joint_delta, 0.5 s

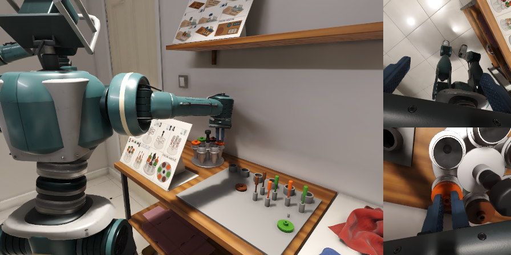R joints 76 56 -80 57 -96 84 15, 539 -489 125, 2 0 -100, 24 97 0, 13. L joints 123 49 -86 122 125 -102 78, 308 171 388, 0 0 -100, 0 -100 0, 110. Torso joints 465. Base. Camera -552 -432 511, 96 8 -28, 8 -100 -1

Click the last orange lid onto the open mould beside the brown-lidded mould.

R513507504512499516504487 L501500500499501499500500
